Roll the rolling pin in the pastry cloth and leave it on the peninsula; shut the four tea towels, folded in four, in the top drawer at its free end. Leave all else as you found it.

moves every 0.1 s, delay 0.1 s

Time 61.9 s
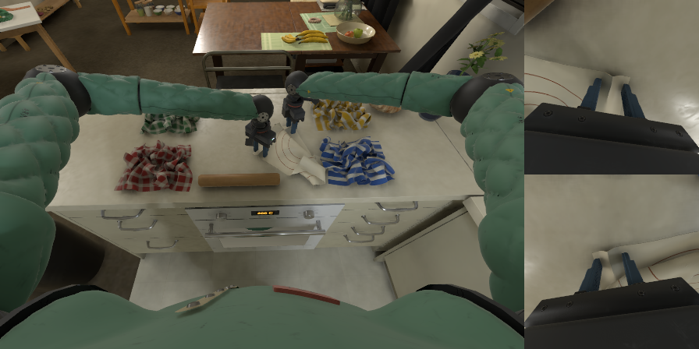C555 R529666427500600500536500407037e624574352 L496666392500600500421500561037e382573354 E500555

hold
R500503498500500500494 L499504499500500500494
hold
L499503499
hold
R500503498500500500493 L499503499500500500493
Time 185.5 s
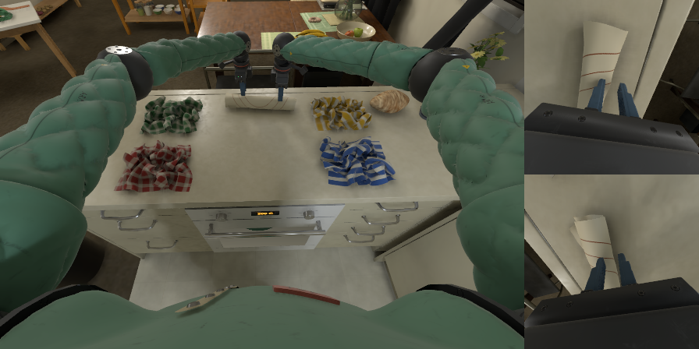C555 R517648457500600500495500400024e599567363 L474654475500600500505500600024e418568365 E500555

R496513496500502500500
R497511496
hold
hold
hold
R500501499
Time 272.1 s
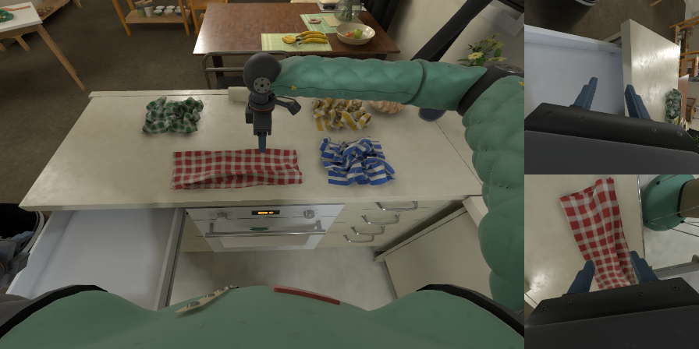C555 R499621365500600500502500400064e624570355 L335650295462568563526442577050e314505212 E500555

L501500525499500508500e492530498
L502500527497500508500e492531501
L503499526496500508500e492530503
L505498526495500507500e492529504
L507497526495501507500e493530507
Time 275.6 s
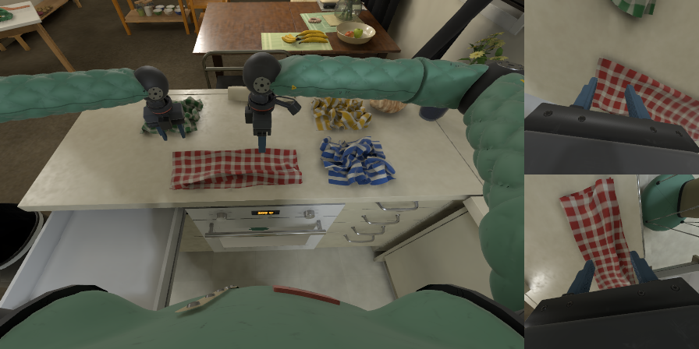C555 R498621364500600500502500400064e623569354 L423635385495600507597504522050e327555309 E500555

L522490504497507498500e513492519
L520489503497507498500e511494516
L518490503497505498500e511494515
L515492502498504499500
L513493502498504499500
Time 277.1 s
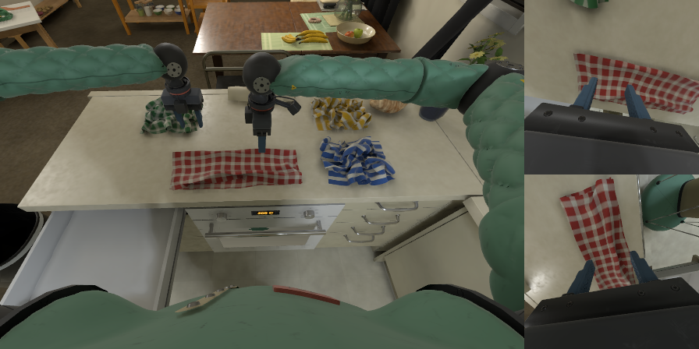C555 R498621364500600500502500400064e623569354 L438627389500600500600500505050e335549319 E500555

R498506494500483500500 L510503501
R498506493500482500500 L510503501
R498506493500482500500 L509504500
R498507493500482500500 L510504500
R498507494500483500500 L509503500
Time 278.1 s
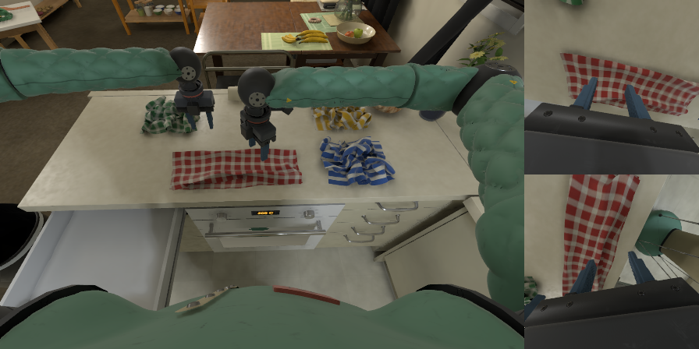C555 R495626359500600500558500419058e621570355 L446630390500600500600500505050e341552326 E500555

R497506494500483500500e497498502 L509504500499500500500
R498506493500482500500e497497502 L510504500
R498506494501483500500 L510504500
R498507494500483500500 L509504501
R498506494500483500500 L509503501
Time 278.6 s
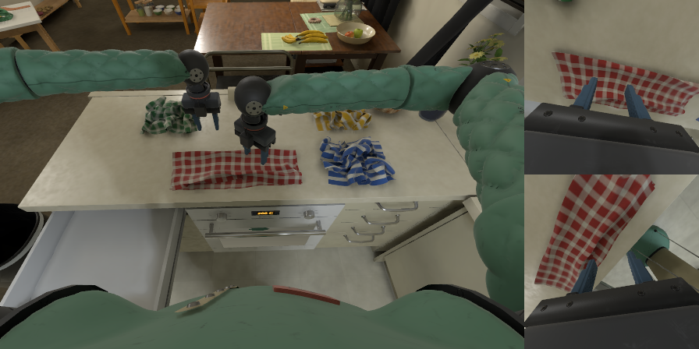C555 R493630356500600500581500441055e618570356 L451632391500600499600500505050e344553330 E500555

R498506494500483500496 L510503501
R497506494500483500500 L510503500
R497506493500483500495 L509503500
R498506493500482500500 L509503500e509499508
R496507494500483501500 L510505500
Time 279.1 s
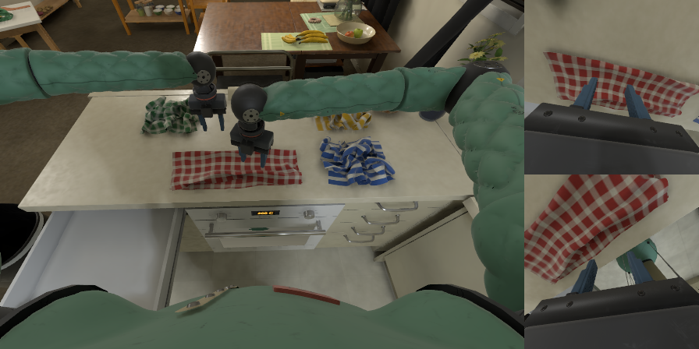C555 R491633353500600500595500469055e616570357 L455634392500600499600500505050e347554333 E500555

R487513498500486501500 L514511497
R478521502500489500500 L518520492
R473524505500490500500 L519524490
R471525505500491500500 L520525490
R472523504501491500500 L520523491
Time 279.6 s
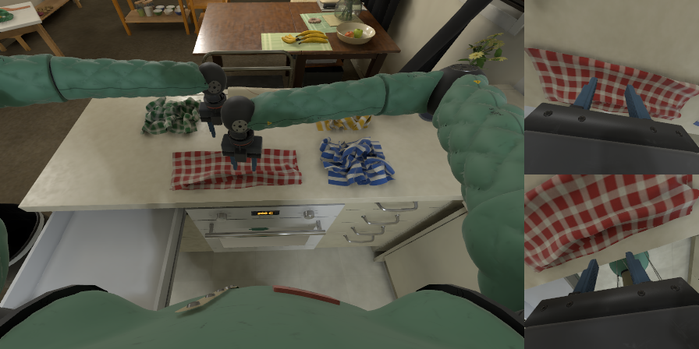C555 R482642354500600499600500495050e604575361 L463642390500600499600500505050e354559338 E500555

R474522504501491500500 L519522490
R485514502 L512514493
R495506500500498501500
hold
hold
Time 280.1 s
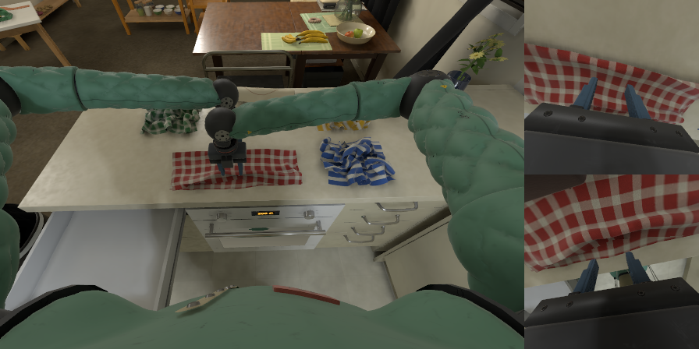C555 R473650355500600500600500505050e597579362 L470650387500600499600500505050e358563340 E500555

hold
R501500499
hold
R501499500 L500500499
hold
hold
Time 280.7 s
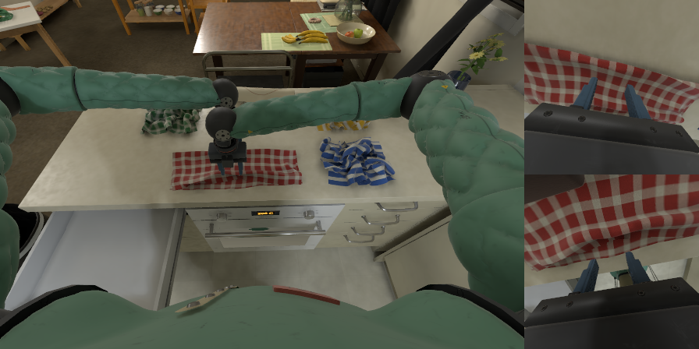C555 R473649355500600500600500506050e597579362 L469650387500600499600500505050e357563340 E500555

hold
R501510502 L501509501e504502503
R501518505500500500503 L501518503501500500503
R501522507 L502522504
R500520507 L502520504
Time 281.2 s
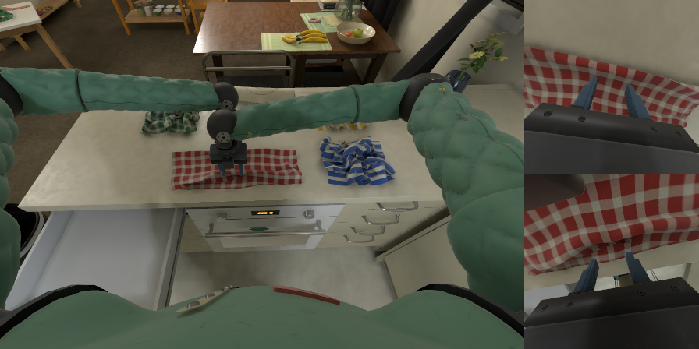C555 R473654357500600500600500505051e597580362 L469654388500600500600500505050e358563341 E500555

R501517503 L501516501
R501512500 L501511500
R501509499 L501508499
R501508499 L501509499
R501508499 L501509499
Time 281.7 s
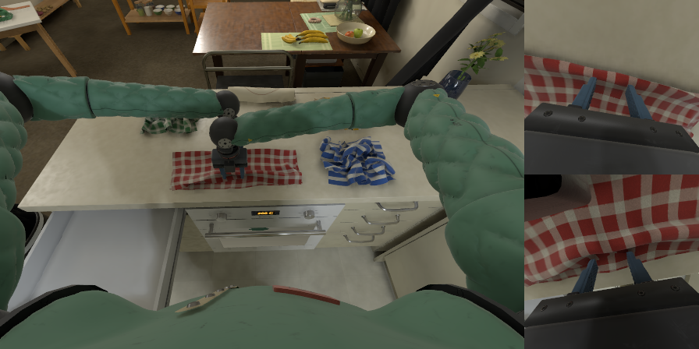C555 R473661359500600500600500506053e596584361 L469661389500600500600500505053e360568341 E500555

R501508499 L501508499
R501505499 L501505499
L500502499500500500497
L500500499500500500496
hold
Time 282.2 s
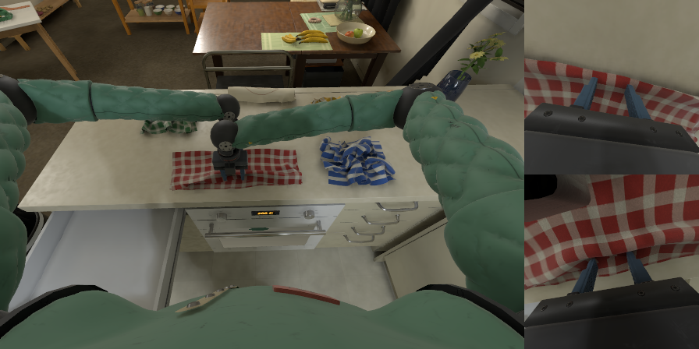C555 R473663359500600500600500506053e596585361 L469663389500600500600500505049e360569341 E500555

L501500499501500500503
hold
hold
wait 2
R501502499 L501501499
R501503499 L501503499
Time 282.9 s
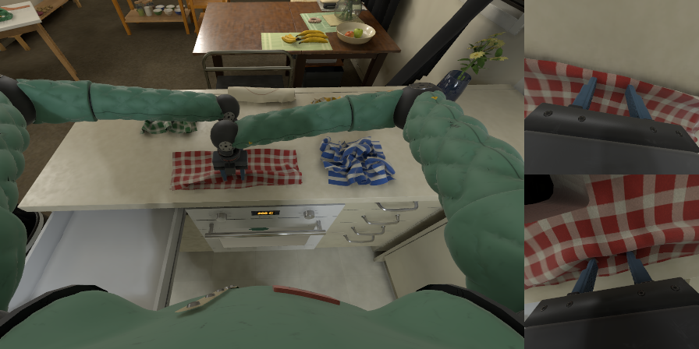C555 R473663359500600500600500506053e596585361 L469663389500600501600500505052e360569341 E500555

R501504499 L501504499
R501504499 L501504499
R501504499 L501504499
R501504499 L501504499
R501504499500500499497 L501503499
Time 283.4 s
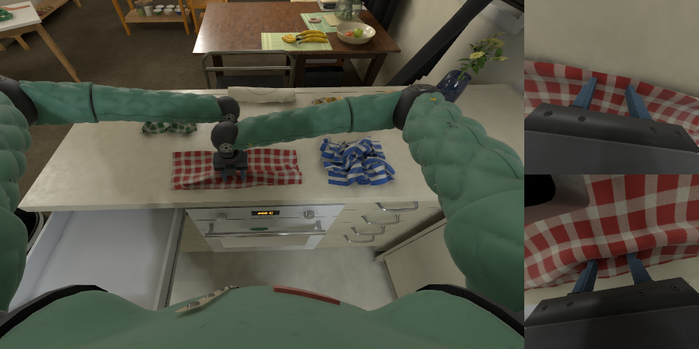C555 R473665359500600500600500506053e596586361 L469665389500600501600500505052e360570341 E500555

R501504499500501499496 L501503499
R500504499501501500509 L501504499
R501505499500500500495 L501504499500501500492
hold
R502504499500500500500
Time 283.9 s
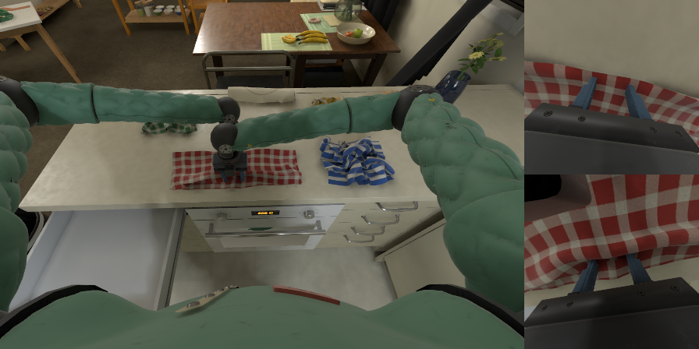C555 R472666359500600500600500505052e595587361 L469666390500600501600500505052e360571342 E500555

hold
R502504499500500500492 L501504499500500500492
L501503499
R501504499500500499493 L501503499500500500492
R501503499
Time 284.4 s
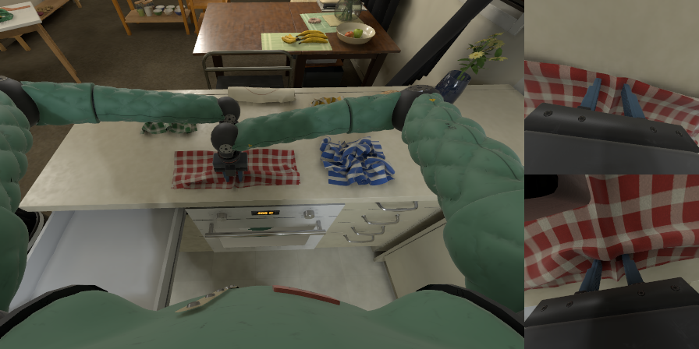C555 R472666359500600500600500505030e596587361 L469666390500600501600500505030e360571342 E500555

R501503499500500500492 L500504499500500500492
hold
R502504499500500500492 L500503499500500500492
hold
R502504499500500500494 L501503499500500500494
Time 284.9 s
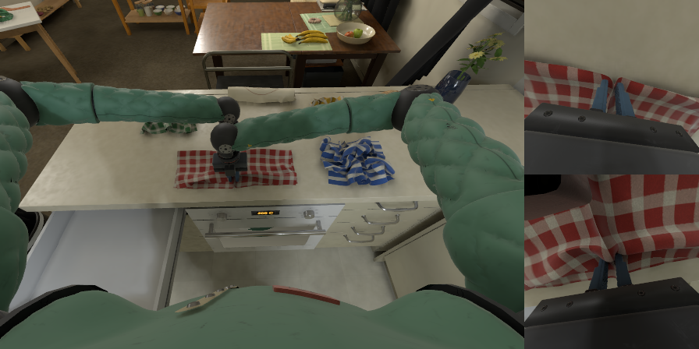C555 R472666359500600501600500505015e595587361 L469666390500600500600500505015e360571341 E500555

hold
R501503499499500500495 L500504499
L500504499500500500495
R501504499
hold
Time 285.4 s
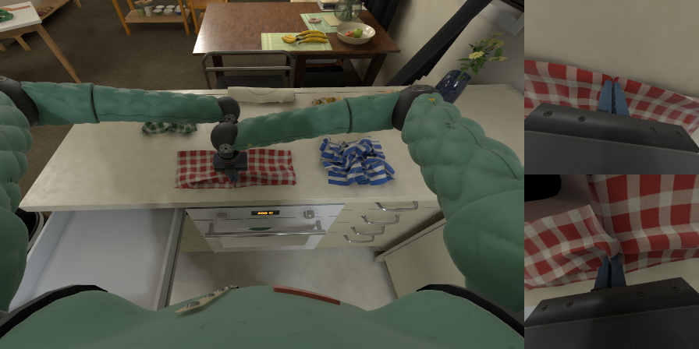C555 R472666359500600500600500505004e595587361 L469666390501600500600499504003e360571341 E500555

hold
R501504499500500500490
L500503498500499501490
hold
R501503499 L500504499
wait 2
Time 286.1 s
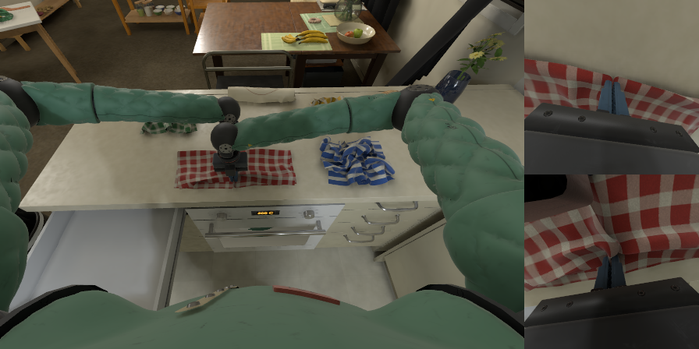C555 R472666359500600500600500505004e595587361 L469666390500600500600500505003e360571342 E500555

hold
R501504499
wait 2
R501502499 L500503499
R501496499 L500497499
R501489499 L500490499
R501484499 L500484499
R501482498 L500482498
R501482498 L501482498
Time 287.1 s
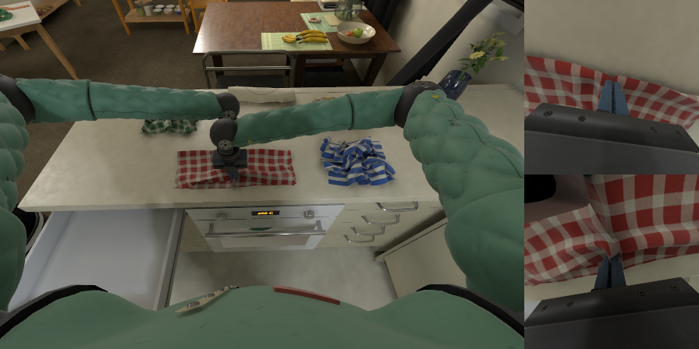C555 R473661359500600500600500505003e596585361 L469661389500600500600500505003e360569341 E500555

R501483499 L501483499
R501491499 L501490499
hold
hold
R501500499
hold
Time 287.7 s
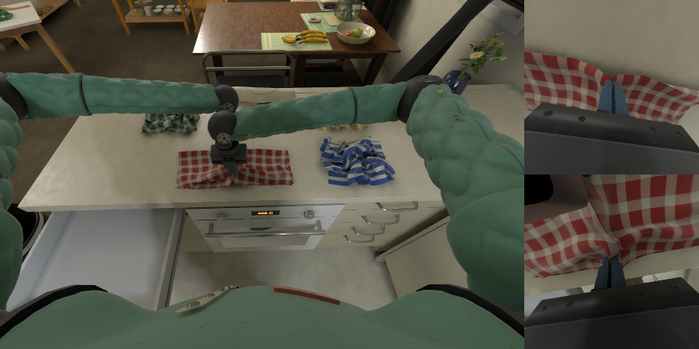C555 R473656359500600500600500505003e596581362 L469655389500600500600500505003e358566340 E500555

hold
hold
hold
L502500499
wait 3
R501489499 L501490499
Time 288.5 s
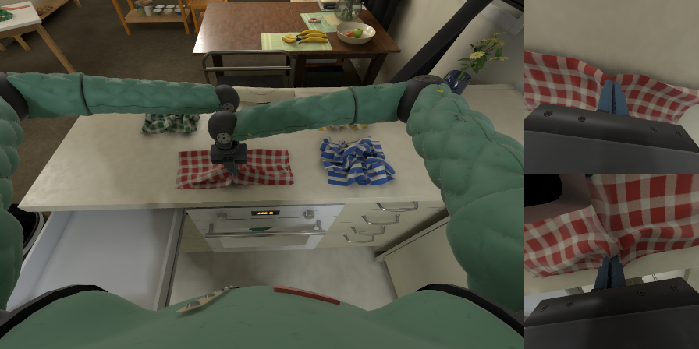C555 R473655359500600500600500505003e596581362 L469655389500600500600500505003e359566341 E500555

R501478499 L501478499e499488501
R500472499 L501472499e498483501
R500473498 L501473498
R501473499 L500473499
R501473500 L500473500
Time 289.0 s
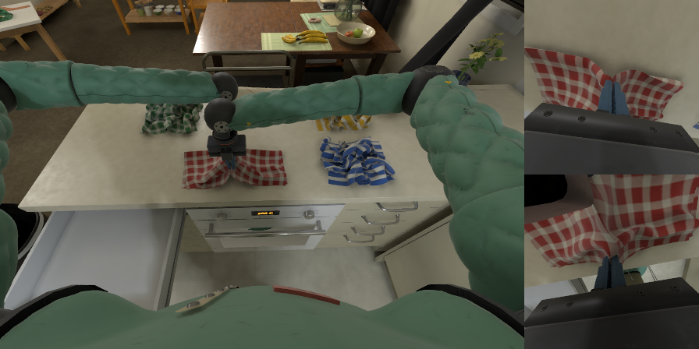C555 R472644359500600500600500505003e597576363 L469644389500600500600500505003e357561341 E500555

R501474499 L501474499
R501473498 L501473499
R501473499 L501473499
R501474499 L501473499
R501475498e500493501 L501474499e500486500
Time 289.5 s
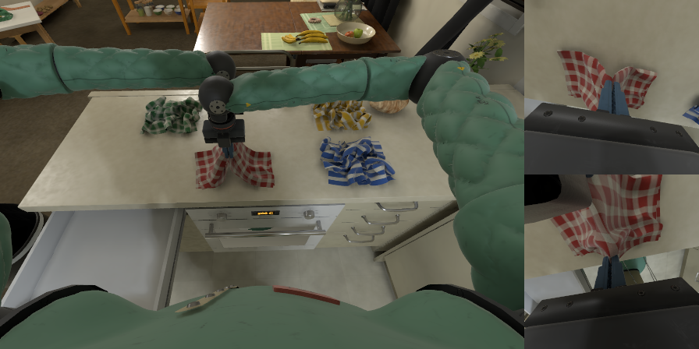C555 R472630359500600500600500505003e597568364 L469630389500600500600500505003e356554340 E500555

R501475498e499485502 L501475498e500487499
R501475497e500483502 L501475497500501500500e500488500
R501475497e500490501 L501475497e500489500
R501475497e500488501 L502475497e500489500
R501476497 L502475498e502489501
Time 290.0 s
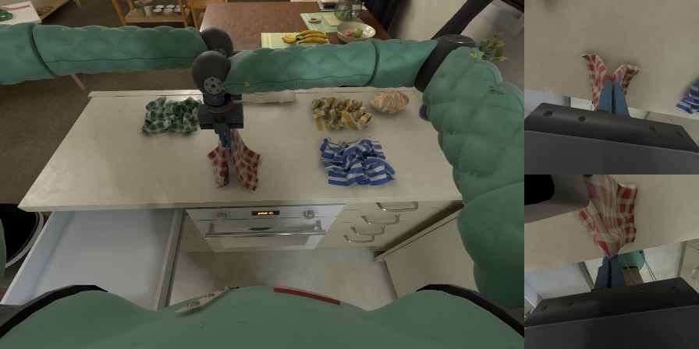C555 R472615358500600500600500505003e597560365 L469615388500600500600500504003e354546339 E500555

R501475497 L501475498e500490500
R502476497 L500476497500499500500e499491499
R504481496500495500500 L499482494500495500500e498491498
R507491495500490500500 L498491491500490500500
R509493494500488500500 L497493490500488500500
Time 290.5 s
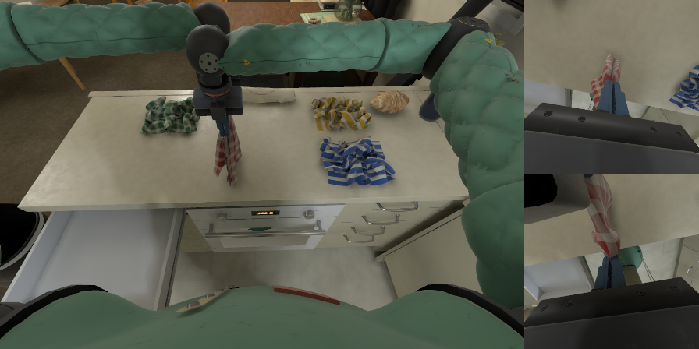C555 R473605357500600500600500510003e598553366 L469605387500600500600500509003e354541338 E500555

R509493494500488500500 L496493490500487500500
R508494494500488500500 L496493489500487500500
R508494494500488500500 L497493489500488500500
R509494494500487500500 L497494489499488500500
R509493494500487500500 L497494490499488500500
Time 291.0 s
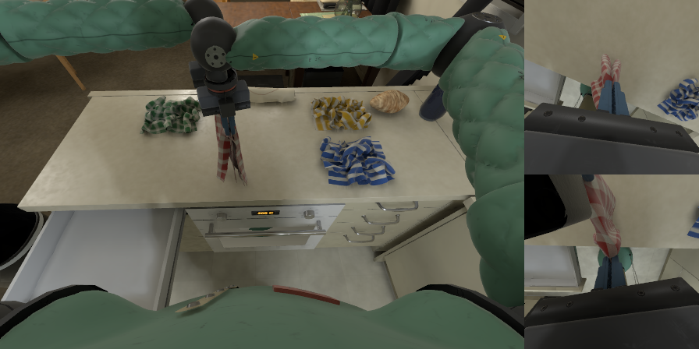C555 R477601354500600500595500531003e602551364 L466601382500600501595499531003e350539335 E500555

R509493495500488500500 L496494490500487500500
R509494495500488500500 L497493490500488501500
R509494494500487500500 L497493490500488501500
R508494494500488500500 L497493490500489500500e496495496
R505496496500493500500 L498496493500492500500e496497497
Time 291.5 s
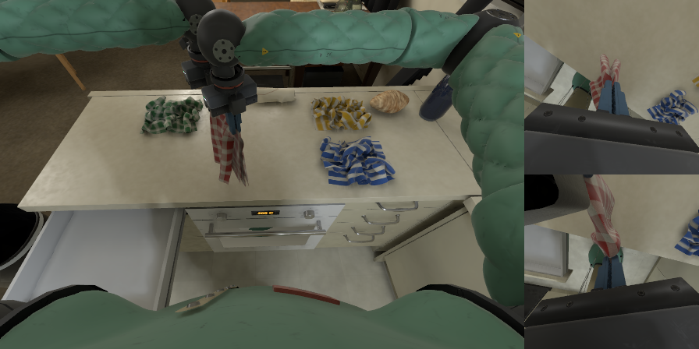C555 R481597352500600500585500552003e606550363 L464597377500600500586500552003e347538332 E500555

Le500497500
hold
hold
hold
B500500501
